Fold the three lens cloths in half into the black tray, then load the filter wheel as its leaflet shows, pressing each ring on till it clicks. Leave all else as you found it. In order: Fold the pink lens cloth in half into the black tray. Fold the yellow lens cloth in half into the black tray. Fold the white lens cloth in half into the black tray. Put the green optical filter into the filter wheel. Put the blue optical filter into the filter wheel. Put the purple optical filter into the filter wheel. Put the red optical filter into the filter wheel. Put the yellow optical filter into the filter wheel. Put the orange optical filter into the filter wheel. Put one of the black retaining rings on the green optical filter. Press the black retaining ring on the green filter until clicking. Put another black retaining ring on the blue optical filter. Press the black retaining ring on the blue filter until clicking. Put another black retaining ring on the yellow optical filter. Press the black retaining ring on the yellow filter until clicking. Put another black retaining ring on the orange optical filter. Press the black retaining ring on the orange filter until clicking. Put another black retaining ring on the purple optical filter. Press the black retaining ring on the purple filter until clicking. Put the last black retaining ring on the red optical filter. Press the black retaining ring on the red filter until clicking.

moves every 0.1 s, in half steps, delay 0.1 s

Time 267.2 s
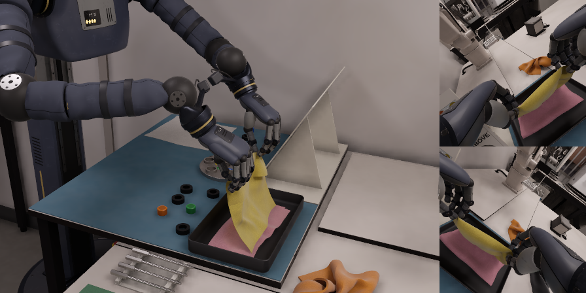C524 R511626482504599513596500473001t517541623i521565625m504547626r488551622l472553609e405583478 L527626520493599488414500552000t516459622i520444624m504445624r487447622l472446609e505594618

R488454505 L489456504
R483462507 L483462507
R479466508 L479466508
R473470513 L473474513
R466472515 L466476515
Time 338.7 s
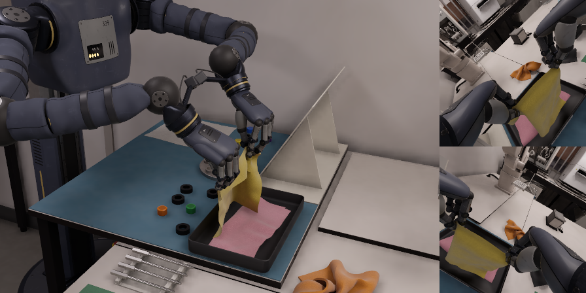C524 R507626478511597520594496465000t516539624i521548625m504549626r487547622l473549609e399594471 L522626513499600493426504568000t515461626i522449626m504450625r487453622l472451609e519581614

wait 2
R497500497
hold
R498494496e498490499 L500494500e501486498
R500482497e501478498 L500480500e501474498
R500464497e501464498 L500464503500500500500e500464500
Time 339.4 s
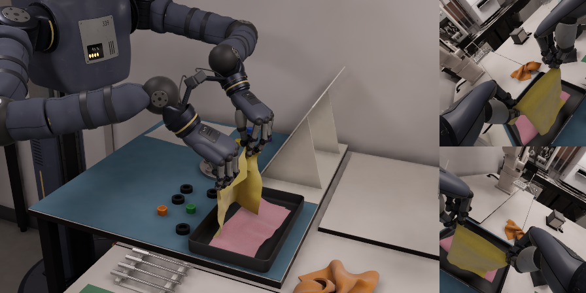C524 R507625478511597520594496465000t516540624i521548625m504549627r487547622l473549609e399592471 L522625513499600493426504568000t515461626i522449626m504450625r487453622l472451609e520578614

R498452499e501456498 L500452503e502458501
R498450499e501456498 L500452503e500456500
R498456499e500458500 L502456501e500458500
R500458497e500458500 L502458501e500458500
R500460497e500458500 L502460501e500460500
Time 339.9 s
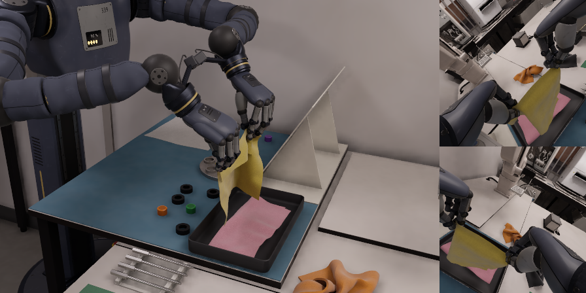C524 R507613478511597520594496465000t516540624i521548625m504549627r487547622l473549609e399580471 L522613514499600493426504567000t515461626i522449626m504450625r487453622l472451609e520567614

R498458499e500458500 L499458502e500460500
R498460499e500458500 L500460503e500460500
R498470499e497462500 L500470503e499464502
Re497478500 L502488501e499478502
R498498496
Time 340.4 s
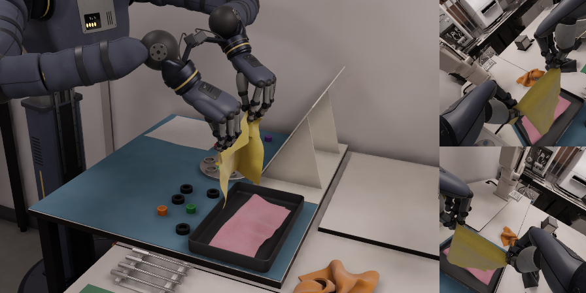C524 R507603479511597520594496465000t516540624i521548625m504549627r487547622l473549609e399570471 L522603514499600493426504568000t515461626i522449626m504450625r487453622l472451609e520557614

hold
hold
hold
hold
L500498503
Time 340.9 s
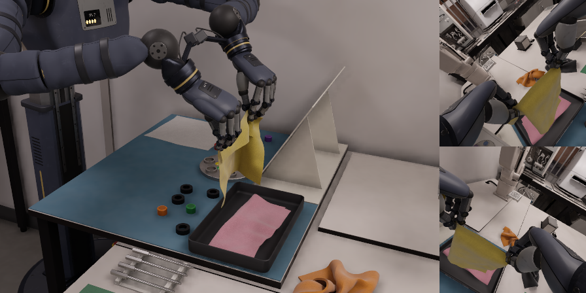C524 R506603478511597520594496465000t516540624i521548625m504549627r487547622l473549609e399571471 L522603513499600493426504568000t515461626i522449626m504450625r487453622l472451609e520557614

hold
hold
hold
hold
hold
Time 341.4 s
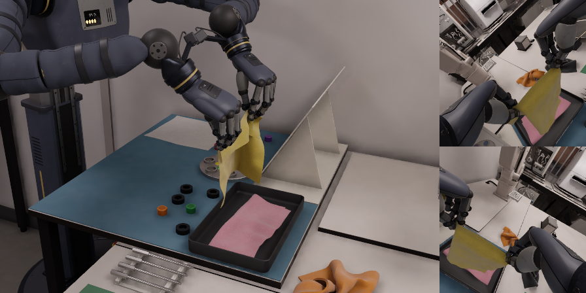C524 R506603478511597520594496465000t516540624i521548625m504549627r487547622l473549609e399571471 L522603514499600493426504568000t515461626i522449626m504450625r487453622l472451609e520557614

hold
hold
hold
hold
hold
